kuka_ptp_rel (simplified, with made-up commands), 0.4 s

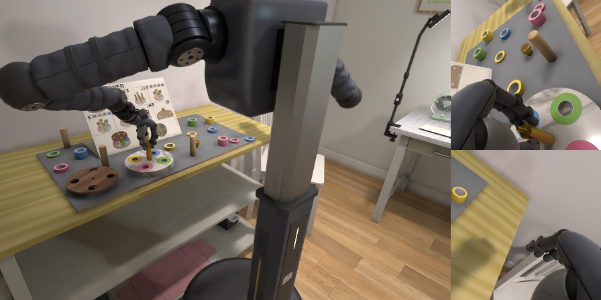R joints -22 44 50 126 62 -90 -3, 355 -480 261, 0 0 -100, 100 0 0, 96, tips 15 -12 123, 21 106 124, 4 106 125, -13 107 122, -28 104 102. L joints 47 67 -81 119 75 -36 -27, 382 190 94, 3 1 -100, -30 95 0, 11, tips 15 -33 124, 24 -60 126, 6 -60 125, -10 -42 57, -22 -41 51. Torso joints 815. Base. Camera -491 569 550, 67 -59 -45, -64 -77 4

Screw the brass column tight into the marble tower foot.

R: PTP_REL {A1 -0.01, A2 -0.02, A3 0.03, A4 -0.07, A5 0.02, A6 0.03, A7 -0.08}
L: PTP_REL {A1 5.84, A2 -9.41, A3 0.46, A4 -12.10, A5 22.62, A6 -24.03, A7 -45.70}
L: GRIP(0.0)
L: SET_thumb({thumb_x 1.3, thumb_y 0.8, thumb_z 0.5})
L: SET_middle({middle_x 0.0, middle_y -1.1, middle_z 0.1})
L: SET_ring({ring_x -0.4, ring_y -1.1, ring_z 0.1})
